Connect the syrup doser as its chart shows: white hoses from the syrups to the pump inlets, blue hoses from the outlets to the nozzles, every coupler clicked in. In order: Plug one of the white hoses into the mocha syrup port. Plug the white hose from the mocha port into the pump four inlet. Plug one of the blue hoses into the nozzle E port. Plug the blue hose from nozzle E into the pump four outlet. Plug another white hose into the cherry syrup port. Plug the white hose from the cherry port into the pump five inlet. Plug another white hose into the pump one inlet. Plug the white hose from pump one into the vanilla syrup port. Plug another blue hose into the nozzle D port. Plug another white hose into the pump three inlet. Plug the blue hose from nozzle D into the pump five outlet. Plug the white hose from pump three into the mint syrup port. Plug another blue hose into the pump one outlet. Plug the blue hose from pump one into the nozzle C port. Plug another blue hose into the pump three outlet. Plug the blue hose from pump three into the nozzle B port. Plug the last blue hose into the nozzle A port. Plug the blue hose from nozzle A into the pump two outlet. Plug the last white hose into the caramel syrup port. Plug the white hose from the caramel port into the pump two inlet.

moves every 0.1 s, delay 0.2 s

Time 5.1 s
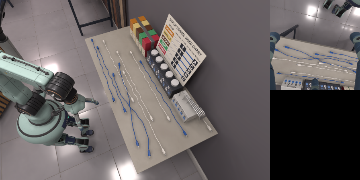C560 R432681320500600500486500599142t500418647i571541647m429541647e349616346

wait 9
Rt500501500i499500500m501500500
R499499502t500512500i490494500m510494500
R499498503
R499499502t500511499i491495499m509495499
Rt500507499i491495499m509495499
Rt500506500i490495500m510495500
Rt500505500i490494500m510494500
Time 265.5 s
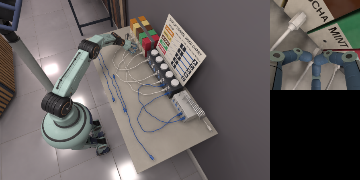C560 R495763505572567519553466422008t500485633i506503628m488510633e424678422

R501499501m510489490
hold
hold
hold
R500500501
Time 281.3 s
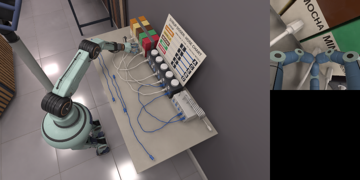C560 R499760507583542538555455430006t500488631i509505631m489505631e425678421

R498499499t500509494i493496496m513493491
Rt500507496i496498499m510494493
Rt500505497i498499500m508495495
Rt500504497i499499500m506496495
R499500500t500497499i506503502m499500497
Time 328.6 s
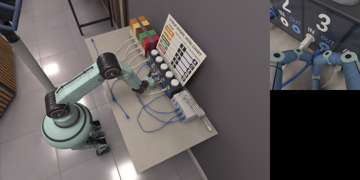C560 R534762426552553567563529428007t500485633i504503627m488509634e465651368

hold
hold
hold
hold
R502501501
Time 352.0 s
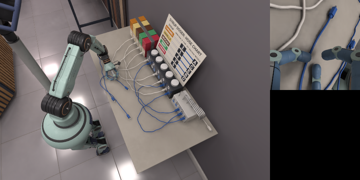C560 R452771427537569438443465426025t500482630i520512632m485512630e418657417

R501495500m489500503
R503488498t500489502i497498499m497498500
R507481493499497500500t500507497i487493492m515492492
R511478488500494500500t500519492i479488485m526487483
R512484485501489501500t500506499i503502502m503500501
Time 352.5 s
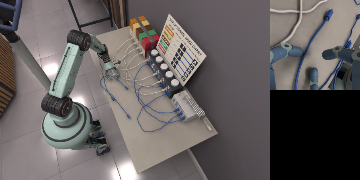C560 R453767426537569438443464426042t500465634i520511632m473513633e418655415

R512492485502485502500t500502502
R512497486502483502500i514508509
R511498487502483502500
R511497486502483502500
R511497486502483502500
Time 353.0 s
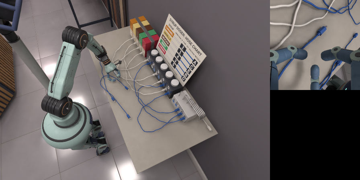C560 R460761419549572451464465414030t500476633i519511632m480511632e418643407

R511498487502486502500
R511499488502490502500
R507499492501494501500
hold
hold
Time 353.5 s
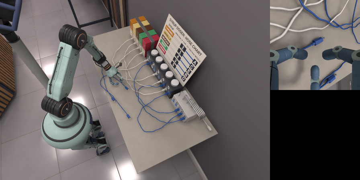C560 R467760413556575466488467406032t500476633i520512632m479512633e420634399

hold
hold
R503500504500508500500
R505500507500516500500
R505501509500518500500
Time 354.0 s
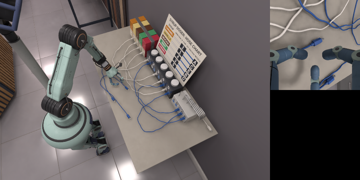C560 R467760413556575466488467406032t500476633i520512632m479512633e420634399

R504500508500516500500
R502500504500510500500
R501500501
hold
R500500500500500500500
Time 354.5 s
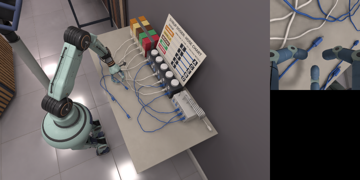C560 R468760416546575453464467413032t500476633i520512632m479512633e423639402

R501501499
R506503495
R511507489
R515510483499500500500
R517512481
R515514485
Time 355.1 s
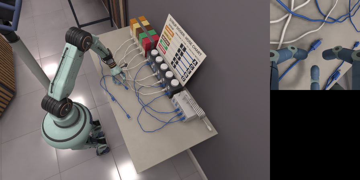C560 R472762413546575453464467413032t500476633i520512632m479512633e425640402

R511517489
R506517493
R502514498
R500508500
Rt500506500i495497500m505497500
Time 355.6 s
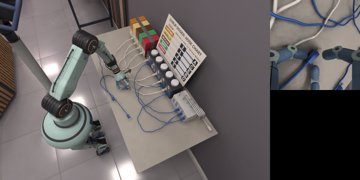C560 R478770407546575452464467413032t500476633i520512632m479512633e432645402

R500505499t500512500i490494500m510494500
R500506499i490494500m510494500
Rt500501500i498499499m502499499
R499505497t500503498i496498497m505496496
Rt500505497i496497496m506495495
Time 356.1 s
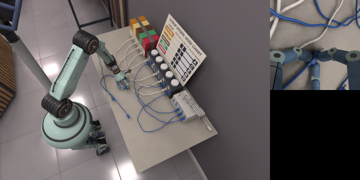C560 R478771408546576454464468412014t500485633i512507633m487509634e432645402

Rt500505498
Ri497498499
R499502497
R499496497
R499491498
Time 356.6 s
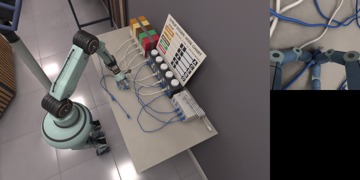C560 R478771407546576454464469412011t500485632i509505629m488510632e432646402

R500484499
R500479500499500500500i500500501m503495498
R500479500t500504498
R499481500
R500488500
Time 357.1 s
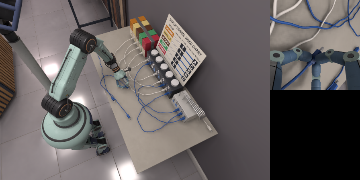C560 R478764407546575453464467413011t500485633i508505630m488510633e431641399

hold
hold
hold
R506490502500498500500i499500499m505495496
R513480504500495499500t500505497
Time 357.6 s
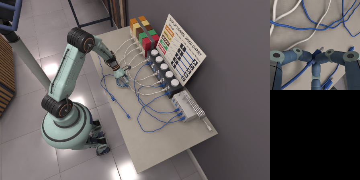C560 R478760407546575452464467413011t500485633i509505630m488510633e429638397

R516474504499489499500i498499498m506494495
R516473504499484499500i499499499
R515474504499481499500
R514477503499481498500
R514478503499481498500
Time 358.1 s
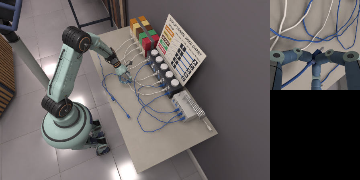C560 R485748409555574461480466408010t500485633i508505629m488510633e428631391

R514478504499481498500
R515478503499481499500
R516479503500481499500
R518481503502481498500
R519484503504482497500i500500501
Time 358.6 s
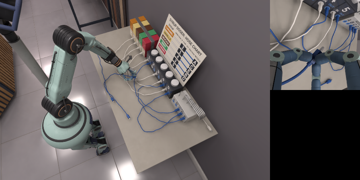C560 R493736412567572482513465407010t500485633i508504629m488510633e424622381

R520488504506483498500
R521492504508483498500t500506496i499500500m507493494
R521497503510485499500t500507496i498499499
R518501502510487500500i497499499m508492493
R515504501509488500500
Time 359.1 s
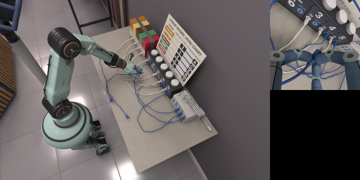C560 R504730415571570512541473413010t500485633i508505629m488510633e424617370

R514506501508490500500t500506496i499499500m507492494
R513506501507491501500i499499500m508492493
R514507502508491501500i500500501m507493494
R515511502509492501500t500505496m506493494
R518516503511493503500i501500501
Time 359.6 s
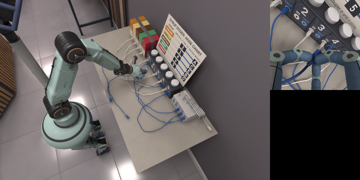C560 R512732417565567536558487419009t500485633i507504629m488510633e431618365

R520522505515495504500i501501501
R520529505518497505500t500506496i500500501
R519534505518499506500i499500500m507492493
R518535505517500506500t500507496i498499500m508492493
R518536506513500504500
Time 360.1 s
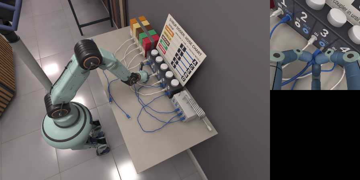C560 R522743420556560557565512425010t500485633i508505629m488510633e446628365

R519535507509499502500
R517528507t500507495
R513520506
R507510503i496498498
R502503501t500506496i498499499m506493495
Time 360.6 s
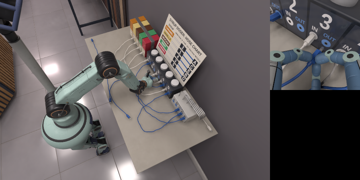C560 R531760424552553567564528428010t500485633i508505630m488510633e463648367

Rt500506497
hold
R501500501m507493495
R504499502t500507496i497498499m508493494
R506498503500501500500
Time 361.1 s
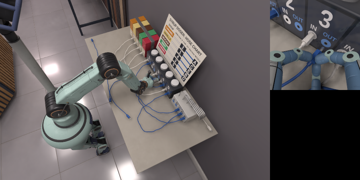C560 R532762425552552567564528428009t500486633i507505629m488510633e465651368

R505498503m508492494
hold
hold
hold
hold
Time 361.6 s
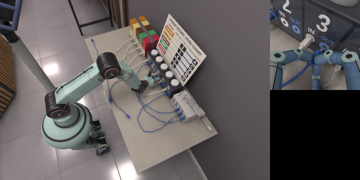C560 R534761426553553567563528428008t500486634i506504629m488510634e465651368

R500500500501499500500
R502501500
R503503501
R504503502
R504502502
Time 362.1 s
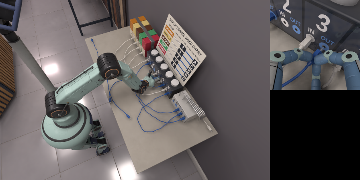C560 R534761426552552567564529428008t500486634i506504629m488510634e465651368

R503500501501503497500
R502498500502505494500
R502497499503506493500t500508495i498498499m510492492
R503498499503506493500t500509494i497498498m511491491
R504498499503506493500t500510493i496497497m512490490
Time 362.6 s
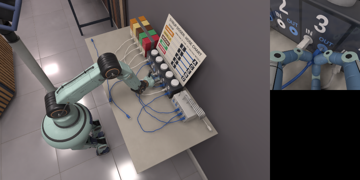C560 R535761426558548566562527426008t500486634i506503629m488510634e465653369

R505498500503505494500t500510494
R506498501502504495500i496498498
R506499502502503496500
hold
hold
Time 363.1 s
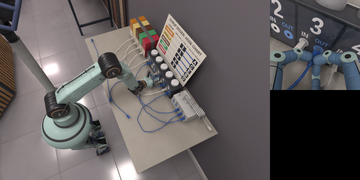C560 R537760426568539562557524422007t500486634i504502628m487510634e465655372

Ri498499499m512491491
R503500500t500507495i501501500m508493493
R502500500t500501497i506504503m502496496
R501500500t500497499i510506505m498499498
R498501500500500497500t500497499i510506504m497499498
R494503499500500495500t500497499
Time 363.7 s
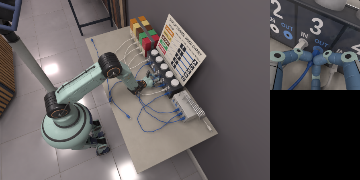C560 R537760426569538562557524422008t500485633i506503628m487510634e465656373

R492504499501500495500m498499500
R494503499501500496500t500505500i496498500m502497500
Ri496498500m503497501
R499502501i496498500m503497501
R501501501t500500499i499499500m499499501
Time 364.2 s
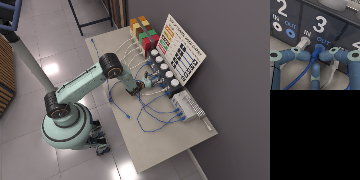C560 R535761425571533562559521422017t500483632i515509632m487509632e466657374

R502500501t500507496i491494494m508494494
R504499501t500513492i484490487m515490487
R505499501t500514491i483490485m517489485
R509498503t500513491i486492488m516490486
R512499504t500511493i490495493m514491488
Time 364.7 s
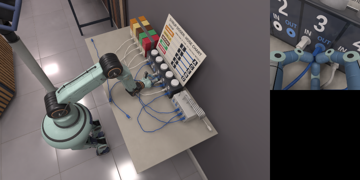C560 R535761425571533562559521422006t500488632i508505630m491506632e466658374

R514499505t500509494i493496496m513492490
R516498505t500508495i494497498m512493492
R514497504t500508496i495497499m511493493
R514497505
R514499506i495498498m512493492
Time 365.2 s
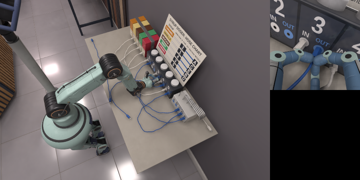C560 R536761426571534562559521422003t500488631i505502627m490506631e466658374

R513500507
R512501507t500509495
R511502507t500510495i494497497m513493491
R507501504m514492491
R502500501t500511495i493496497
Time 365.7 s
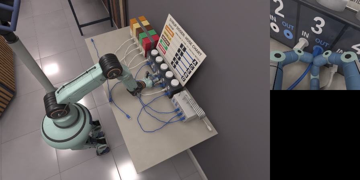C560 R537761426571533562559521422003t500488631i504502626m490506631e466658374

R499500500m514492490
R496500499t500510494i494496496m513492490
R497500499500500499500t500508495i495497498m512493492
Rt500506496i498498499m509494494
Rt500505497i499499500m507495495
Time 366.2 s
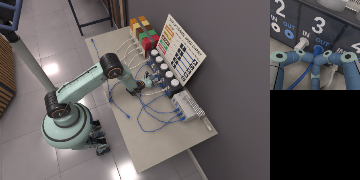C560 R536761425571533562559521422002t500489633i504503628m490507633e466658374

Rt500504498i500499501m506495496
Rt500503498i500500501m505496496
Rt500499498i504502501m501498497
R500499499t500492500i510506502m494502498
R499495495t500487500i515508502m489505499
R495489489i513507502m488506500
R488485481500501500500m489506501
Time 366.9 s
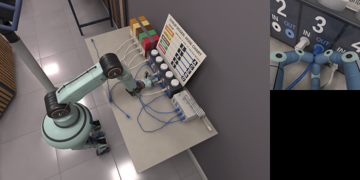C560 R535761425571533562559521422006t500488632i508505630m491507632e466658374

R481484476498502500500i503502501m492504501
R474486476493505499500t500499500m494503501
R471489479488509499500m499500500
R472493482486512500500m502499500
R476496484486514502500m503498500
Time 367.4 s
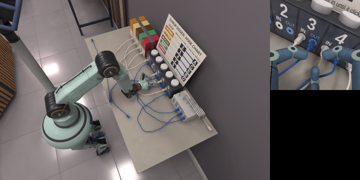C560 R528754415574535558556517419034t500476633i521512633m476514633e462648370

R479498484486515503500m503499500
R481498484486515504500
R482499484486515505500
R482499484487515506500
R482500484488515507500
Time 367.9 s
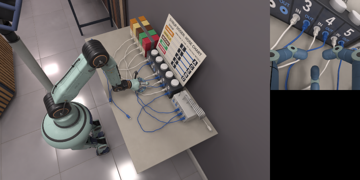C560 R516752404583548528535495406032t500476633i521512633m479512633e450636375

R483500484489515507500
R483500483489515508500
R484501483489516509500
R484501484490516509500
R484501484492516510500
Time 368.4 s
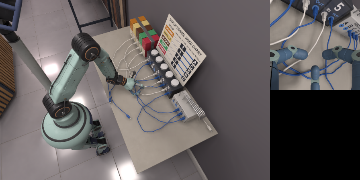C560 R507752393580560494511477403032t500476633i521512633m479512633e440631379

R483500483495517510500
R483501481498518508500
R482501479501518507500
R482501477503518506500
R482502471504516505500
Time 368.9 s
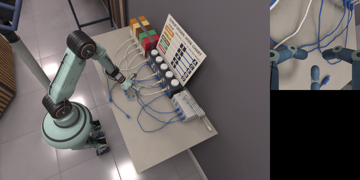C560 R497752382563569465487465407032t500476633i521512633m479512633e436628380

R484504466503513504500
R491504470501507502500
R499504477500503501500
R502503488
hold
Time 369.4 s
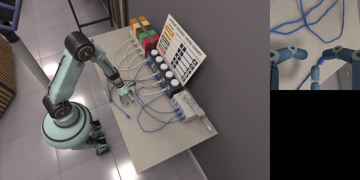C560 R489754366548575455467467411032t500476633i521512633m479512633e437625374

hold
hold
R500500500
B499500500
B490500500
B476500500
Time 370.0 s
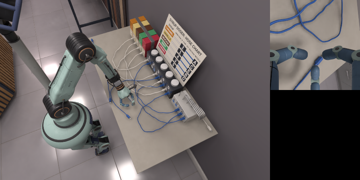C560 R489754363547576454467467412032t500476633i521512633m479512633e438625373

B464499500
B460499500
B466499500
B482500500
hold
